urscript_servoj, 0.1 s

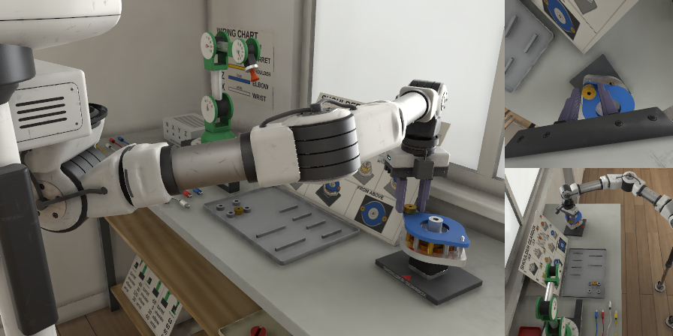R joints 56 102 -96 67 -76 88 -38, 827 -249 130, 1 0 -100, 73 -68 0, 33. Torso joints 580. Base. Camera -10 -605 538, 67 65 -36, 69 -72 0
servoj([0.9847, 1.7795, -1.6815, 1.1632, -1.3338, 1.5439, -0.6582])
rq_move(179)
set_torso([0.580])
set_base([0.000, 0.000, 0.0000])

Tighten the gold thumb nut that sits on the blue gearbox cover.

servoj([0.9848, 1.7589, -1.6504, 1.1576, -1.3602, 1.5668, -1.2072])
set_base([0.000, 0.000, 0.0001])
